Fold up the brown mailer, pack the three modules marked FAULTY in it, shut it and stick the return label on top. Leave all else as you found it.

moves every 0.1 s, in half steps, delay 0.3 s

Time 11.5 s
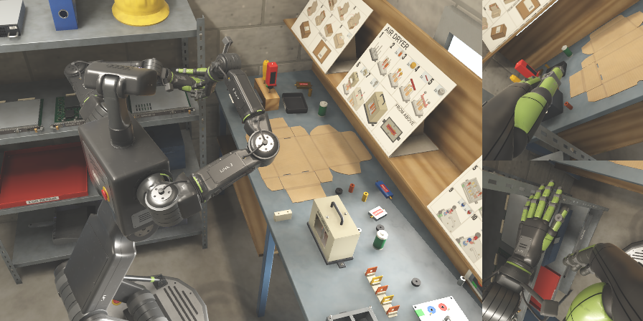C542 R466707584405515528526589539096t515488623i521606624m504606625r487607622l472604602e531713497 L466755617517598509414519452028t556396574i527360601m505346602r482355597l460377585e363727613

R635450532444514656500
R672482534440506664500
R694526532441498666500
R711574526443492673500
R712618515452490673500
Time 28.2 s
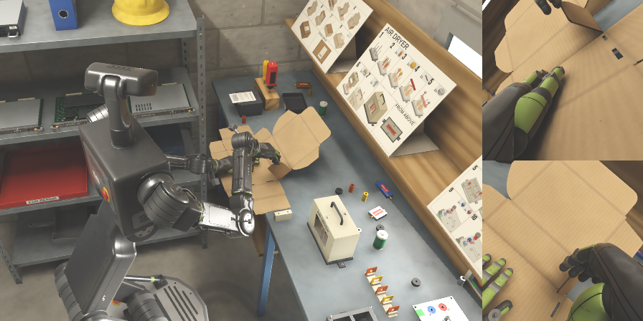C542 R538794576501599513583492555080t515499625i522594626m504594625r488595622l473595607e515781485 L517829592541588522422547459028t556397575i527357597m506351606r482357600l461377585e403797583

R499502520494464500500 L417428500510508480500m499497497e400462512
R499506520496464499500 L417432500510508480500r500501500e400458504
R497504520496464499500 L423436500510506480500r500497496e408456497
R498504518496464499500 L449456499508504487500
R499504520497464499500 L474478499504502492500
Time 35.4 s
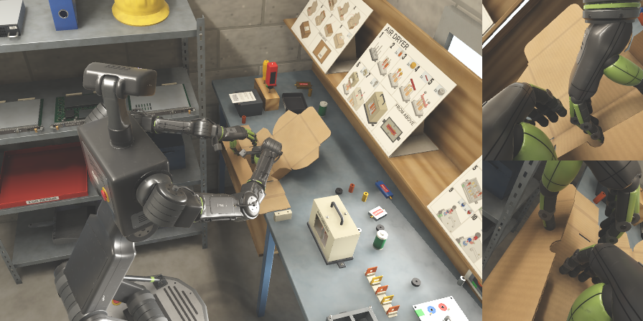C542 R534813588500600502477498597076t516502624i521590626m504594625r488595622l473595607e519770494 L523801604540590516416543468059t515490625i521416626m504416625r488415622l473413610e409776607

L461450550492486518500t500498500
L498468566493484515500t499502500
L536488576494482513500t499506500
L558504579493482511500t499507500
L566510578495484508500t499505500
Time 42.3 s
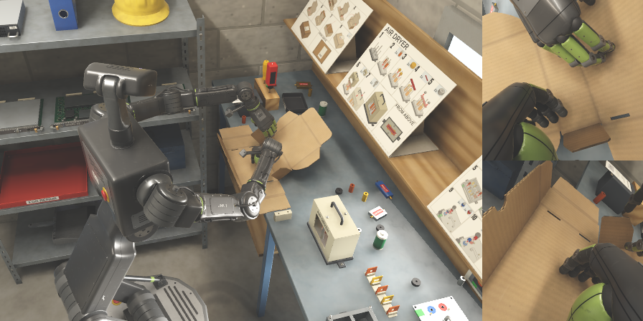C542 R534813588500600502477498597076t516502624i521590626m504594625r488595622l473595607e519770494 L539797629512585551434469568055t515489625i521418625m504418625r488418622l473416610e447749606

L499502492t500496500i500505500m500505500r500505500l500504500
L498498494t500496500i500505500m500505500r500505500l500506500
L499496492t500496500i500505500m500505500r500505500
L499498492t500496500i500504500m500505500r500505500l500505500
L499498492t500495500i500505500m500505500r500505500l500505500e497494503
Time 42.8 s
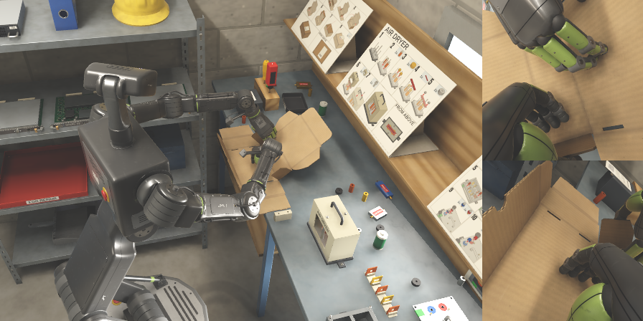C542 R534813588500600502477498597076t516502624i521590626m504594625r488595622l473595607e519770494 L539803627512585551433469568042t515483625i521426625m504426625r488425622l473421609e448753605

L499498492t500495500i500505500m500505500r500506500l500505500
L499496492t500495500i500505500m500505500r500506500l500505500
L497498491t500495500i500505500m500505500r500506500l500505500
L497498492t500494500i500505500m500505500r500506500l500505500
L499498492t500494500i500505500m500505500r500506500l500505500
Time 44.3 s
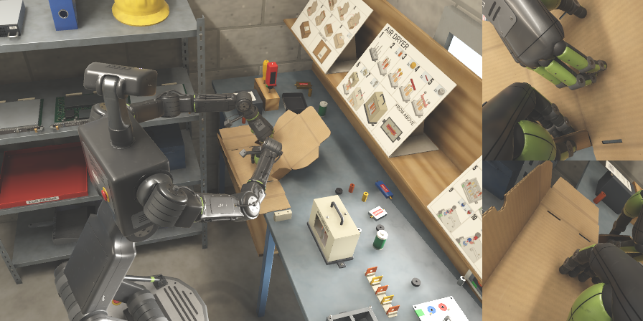C542 R534813588499600502477498597076t516502624i521590626m504594625r488595622l473595607e519770494 L538802621512585551433469568001t515464625i521449625m504447625r487447622l472447609e445753606

L475510490500494483500
L473512491502494476500i500509496
L476512492504494469500r500502499
L480514490506496464500
L481518490506498464500
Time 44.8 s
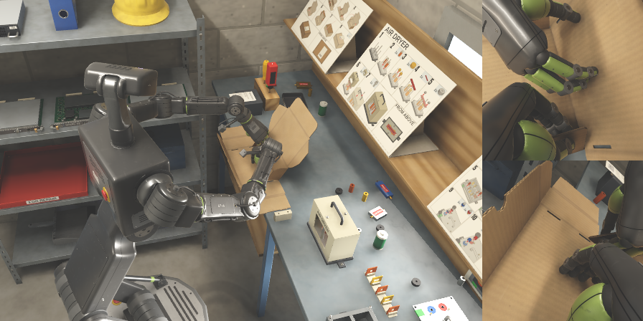C542 R534813588499600502477498597076t516502624i521590626m504594625r488595622l473595607e519770494 L534804620519583552429475566000t515461624i520448625m505448624r488448621l472449609e437757610

L481520490505498466500
L482520492504496469500
L487524492503498478500
L488530491502500487500
L491532493
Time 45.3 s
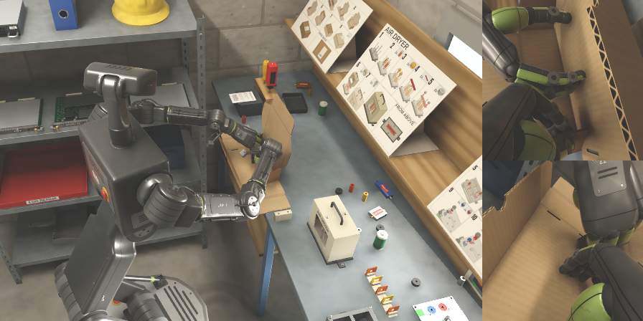C542 R534813588499600502477498597076t516502624i521590626m504594625r488595622l473595607e519770494 L530808618543570557422496563000t514462624i521449624m505448625r487448621l472449609e419767611

L491540493498498501500
L492536495t508482493i499509496l503502499
L492534495t507481493i499507497r501502500l503502499
hold
hold
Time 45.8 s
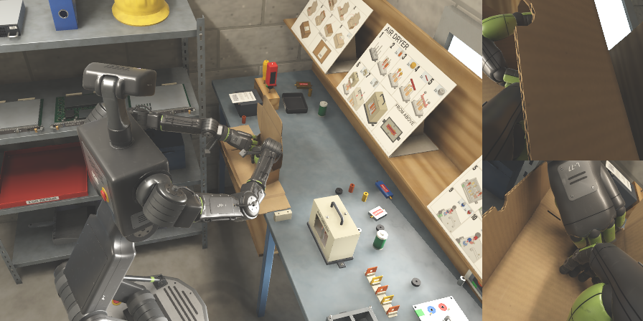C542 R534813588500600502477498597076t515502624i521590626m504595625r488595622l473595607e519770494 L528811618551563559422504562000t509461623i521449624m505448625r487447621l469448610e413773609

R505484483t500498500i500504499
R506440476t500495500i500506499m500502500r500503500l499503499
R507412478504506499500t500490500i501509500m500508501r500508500l499507497
R503420473506510498500t500488499i500508500m500511500r500508500l500508496
R501446468510518498500i500508499m500509500r500507500l500507496
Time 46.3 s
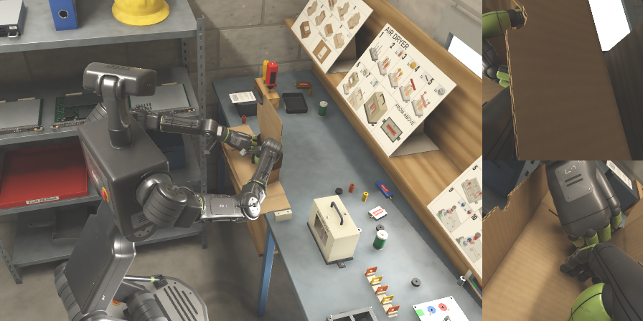C542 R535810586500600500477500597078t515501624i521593625m504594625r488595622l473595607e520770493 L528812617550563559422504562000t507461623i520449624m505448625r488447622l469447610e412774608

R500466464514524497500r500505500
R499480462516528498500m500501500
R497488463518530498500
R497492461518532498500
R497492461518532498500
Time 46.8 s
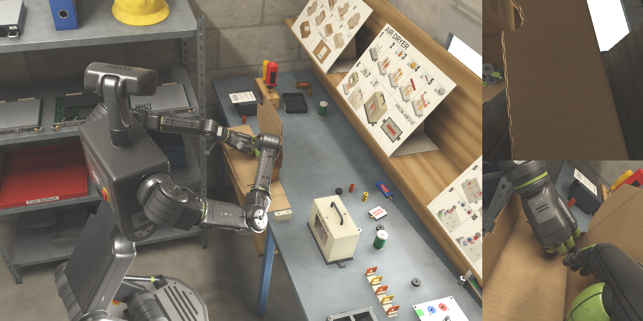C542 R536794579503600509492491599096t515488623i521605624m504606626r487606622l472603603e525772482 L528812617550563559422504562000t507461623i520449624m505448625r488447622l470447610e412774608

R499492462518532496500
R499492462518532496500
R497492463518530498500
R497492463518530498500e469532462
R498494465518532496500e465532468
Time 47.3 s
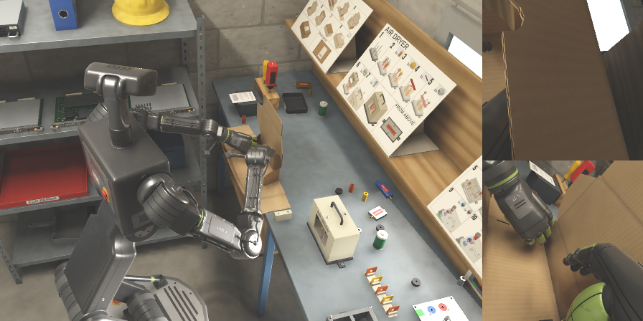C542 R536792569511596525522473594096t515488623i521606624m504606626r487607622l473603603e520783466 L528812617550563559422504562000t507461623i520449624m505448625r488447622l470447610e412774608

R499494468517532494500
R508498476517530494500
R518502485516530492500
R526506495515532488500
R532508501512532487500
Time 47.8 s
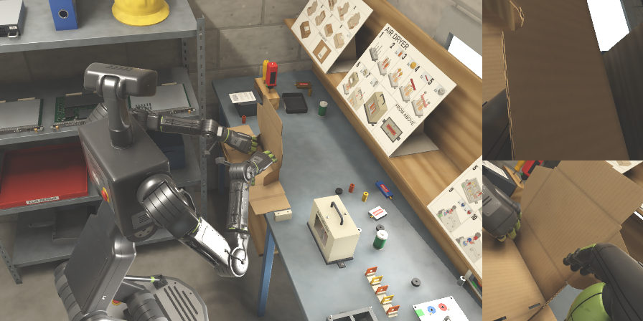C542 R536790560524590536547457577096t515488623i521606624m504606626r487607622l473603603e511793456 L528812617550563559422504562000t507461623i520449624m505448625r488447622l470447610e412774608

R536510506512532487500
R538508512510530488500e474510528
R533504514507524491500e494498525 Lr500503499l502502499
R520498510502516495500e509494520
R484492497494502506500e529486504
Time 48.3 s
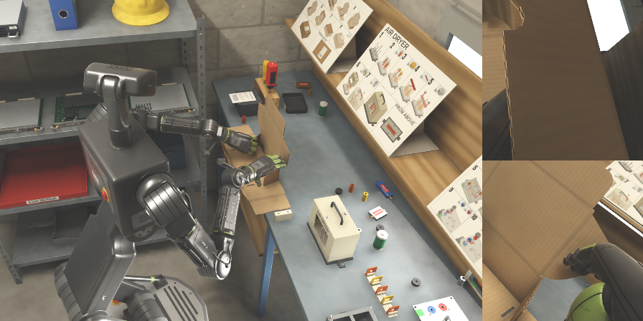C542 R545792560544582538562442553096t515488623i521606624m504606626r488606622l473603603e497800459 L528812617550563559422504562000t507461623i520449624m505448625r488447622l470447610e412774608

R450486484485492518500e533484497
R432480476481488524500e520488503
R424482472479486525500
R418490468481486524500e499500509
R419502463484490521500e497502499
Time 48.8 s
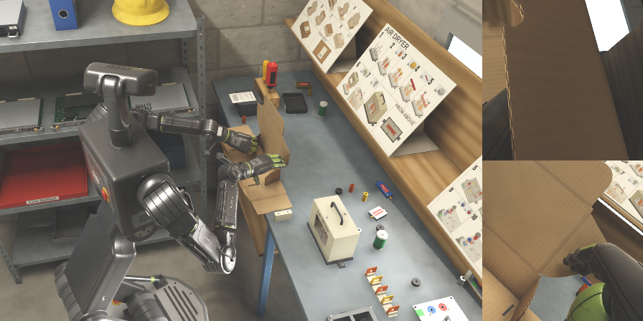C542 R542791559541586531568448552096t515488623i521606624m504606626r488607622l473603603e501798462 L528812617550563559422504562000t507461623i520449624m505448625r488447622l469447609e412774608

R418516455486494516500e484510486
R415524448488496513500e470518477
R415528446489498510500e461520469
R418536449491498510500e457520464
R437552461494498506500e461516450
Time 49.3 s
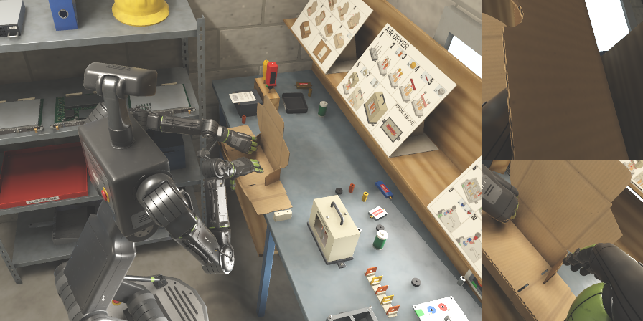C542 R519792548522595521570470565096t515488623i521606624m504606626r488607622l473603603e500798462 L528812617550563559422504562000t507461623i520449624m505448625r488447622l469447609e412774608

R463568475496498506500
R501566491
R536552506
R561516516
R572482523498500501500
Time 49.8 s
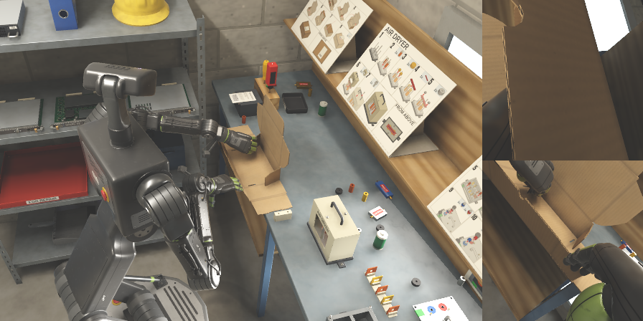C542 R502806538515598515570479568096t515488623i521606624m504606626r488607622l473603603e490803450 L528812617550563559422504562000t507461623i520449624m505448625r487447622l469447609e412774608

R564470543497500503500e547484555
R546474562496500506500m499502499
R514482576494500506500e528482590
R485490578496500506500m500501500e512484587
R461500563497500503500e490494567
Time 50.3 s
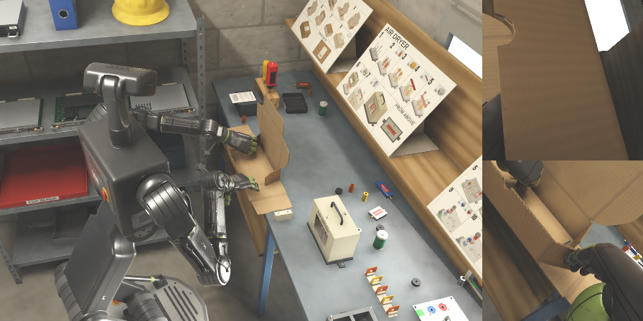C542 R518806546513598513571482568096t515488623i521604625m504605626r488607622l473603603e498800452 L528812617550563559422504562000t507461623i520449624m505448625r488447622l469447609e412774608

R450504539i501502499e477502542
R466494517503500497500
R492476501506500494500i502501500
R510440492512500487500
R516416492515500484500
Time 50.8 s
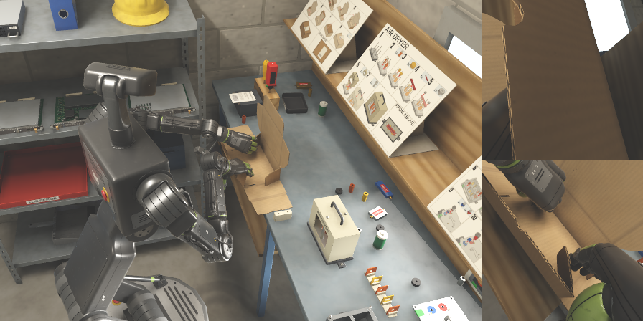C542 R511805562510599509571486569096t515488623i520606624m504607625r488607622l473603603e499797472 L528812617550563559422504562000t507461623i520449624m505448625r488447622l469447609e412774608

R511440494511500490500i500499500
Ri499499500
R501498497
Li500508497r501504498l502501500
hold
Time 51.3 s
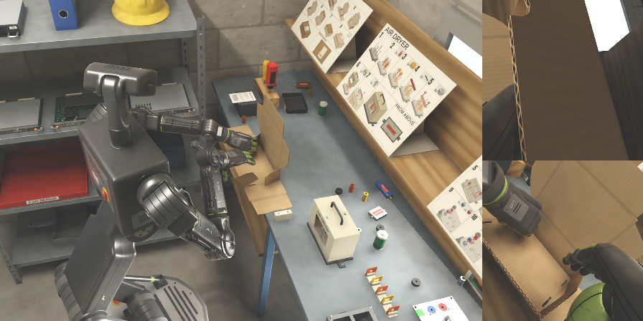C542 R513791561520596519570473567096t515488623i522606624m504607625r488607622l473603603e501796474 L528812617550563559422504562000t507461623i520449624m505448625r488447622l469447609e412774608

hold
R501500497
hold
hold
R501498497
hold
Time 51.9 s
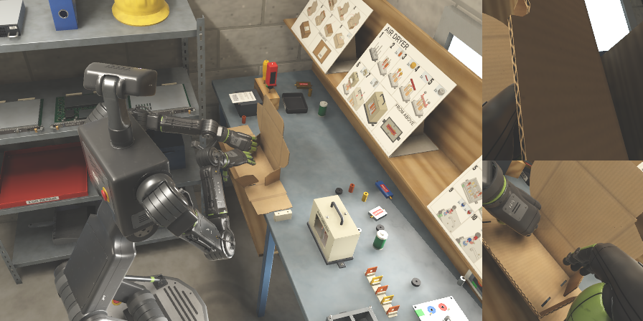C542 R514792561520596519570473567096t515488623i521606624m504607625r488607622l473603603e501796474 L528812617550563559422504562000t507461623i520449624m505448625r488448622l470447610e412774608

hold
hold
Lr500503499l501502500
hold
hold
L495528498
L495534498
L495534498l503503499
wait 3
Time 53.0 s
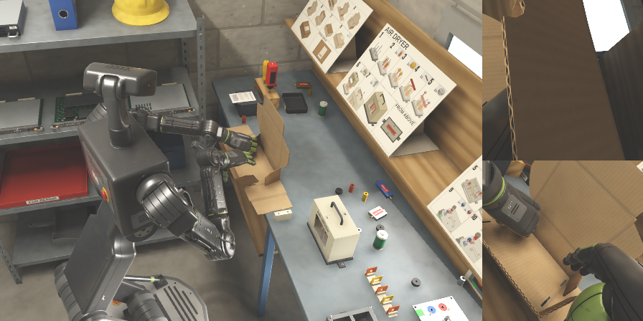C542 R514792561520596519570473567096t515488623i521606624m504607625r488607622l473603603e501796474 L528813617551563559422504562000t507461623i520449624m505448625r488447622l469447610e412774608

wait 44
R508506457503498497500
R514512414505496496500e513512402
R514524410503496497500e509508388
R513538429503498497500e498504399
R509556465500500500500e489504428
R511566500497500503500
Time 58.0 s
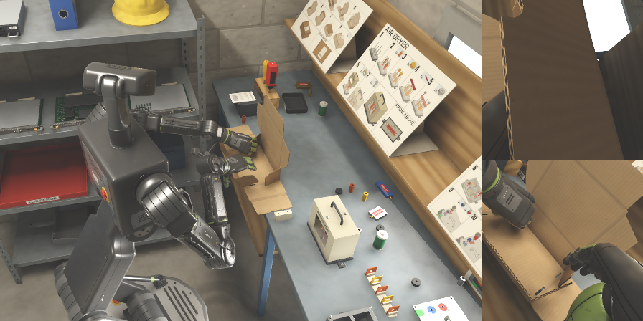C542 R515793552521595521568470567096t515488623i521606624m504607625r488607622l473603603e502797463 L528813617551563559422504562000t507461623i520449624m505448625r488448622l469448610e412774608

R522540537491500510500
R526508561484500514500
R502492571484500514500
R474494569488500513500
R459502551492500507500
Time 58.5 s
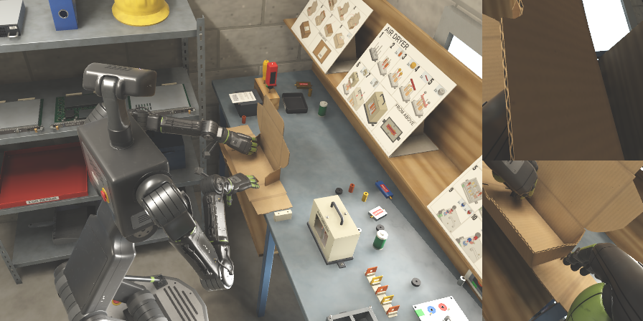C542 R519806546519596519568473568096t515488623i521606624m504607625r488607622l473603603e501798450 L528813617550563559422504562000t507461623i520449624m505448625r488448622l470448610e412774608

R458506530e485500535
R477492513504500499500
R501472502509500495500
R516440498513500489500
R522422496515500484500i501499500
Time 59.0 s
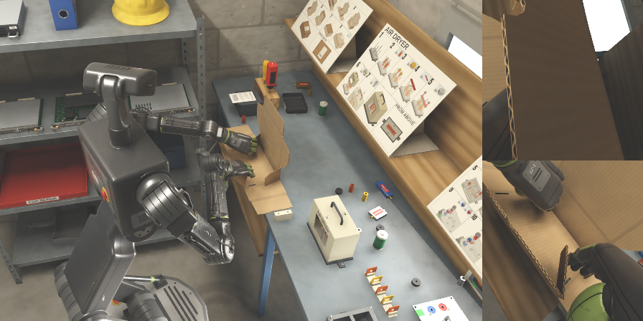C542 R512806560510599509570486570096t515488623i521606624m504607625r488607622l473603603e500797471 L528813617551563559422504562000t507461623i520449624m505448625r488448622l470448610e412774608

R516446496510500488500i501500500
R508482497
hold
hold
hold
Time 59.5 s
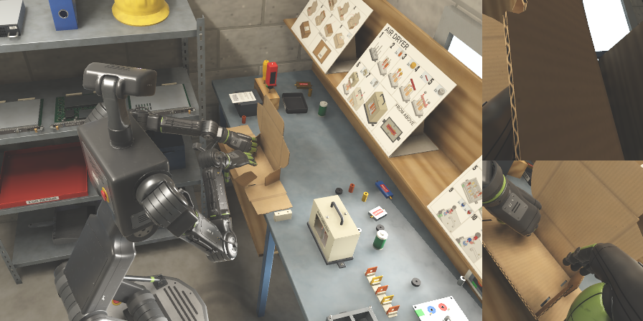C542 R515792561520596519568472568096t515488623i521605624m504607625r488607622l472603603e503795472 L528813617551563559422504562000t507461623i520449624m505448625r488448622l470448610e412774608

hold
Ri499500500
hold
R503500501
hold
hold
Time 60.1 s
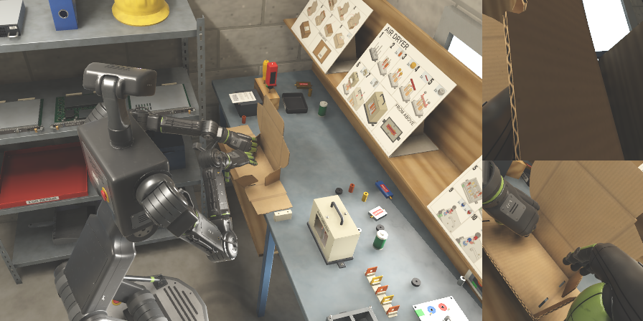C542 R515792561520596519568472568096t515488623i521606624m504607625r488607622l472603603e503795472 L528813617551563559422504562000t507461623i520449624m505448625r488448622l470448610e412774608

R500500500
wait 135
R489514470507506491500
R479528442516514479500
R472534429520518474500e466528406
R471534432520518474500e465520408
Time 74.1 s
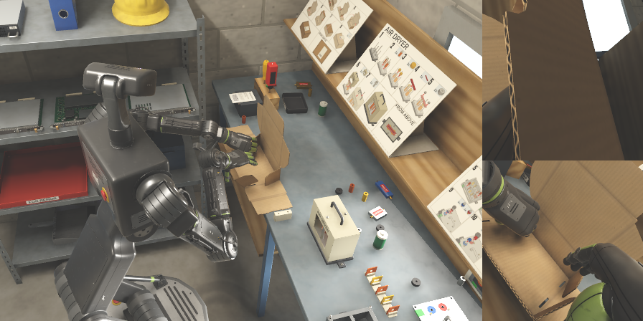C542 R515792560521596520568471567096t515488623i521606624m504607625r488607622l472603603e503795472 L528813617551563559422504562000t507461623i520449624m505448625r488448622l470448610e412774608

R471534432519516476500e462516412
R474536435519516476500e461508416
R483544442518516474500e468500424
R492552450516512475500e478494433
R507568459515508476500e492490448
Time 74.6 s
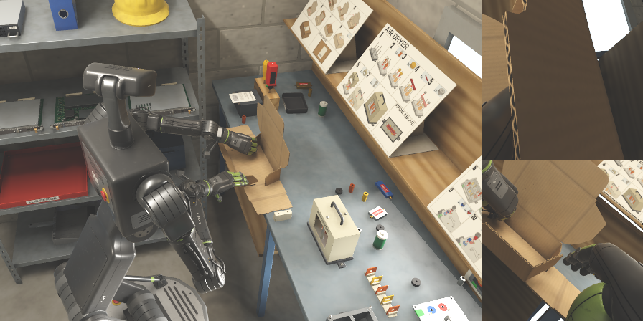C542 R508801542546583531568444548096t515488623i521606624m504607625r488607622l472603603e494801448 L528813617551563559422504562000t507461623i520449624m505448625r488448622l470448610e412774608

R521580471515504476500e500490466
R532590478515502476500e505494483
R537594485513500478500e505498502
R542584491512500481500e505502515
R545566496510500486500
